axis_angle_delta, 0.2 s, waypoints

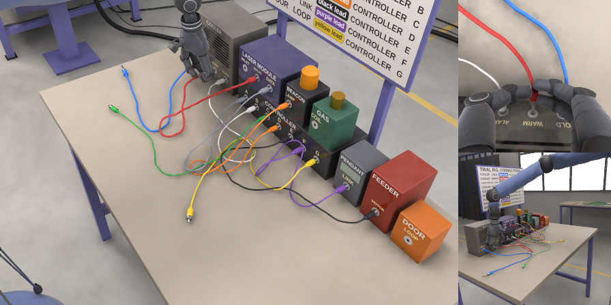R 917 -70 45, 9 -2 -100, 25 97 0, 4, tips 0 -16 159, 15 6 161, -15 15 161. Base. Camera 93 -925 874, 53 47 -70, 66 -75 0

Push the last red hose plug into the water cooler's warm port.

position: 0.5 -0.1 0.0; rotation: -0.15 -0.88 -0.45 0.1; gripper: 0.0; thumb: 0.0 1.3 -0.8; index: 0.0 -1.1 -0.7; middle: 0.0 -1.0 -0.6
base: 0.0 0.0 0.0
